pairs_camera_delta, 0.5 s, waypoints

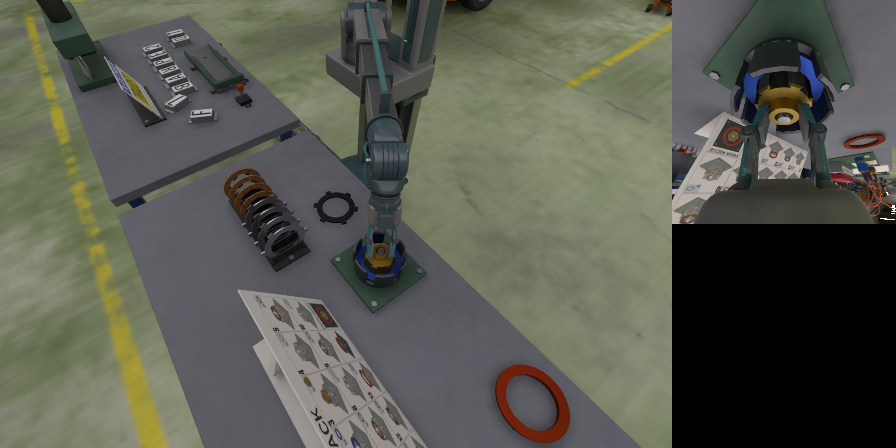R 108 62 752, 1 83 56, 100 0 -2, 37. Base. Camera 735, -2 -59 -81

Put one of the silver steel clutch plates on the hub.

position x=+0 y=+1 z=+1 grip=+15 | base forward=+0 left=+0 turn_left=+0.0
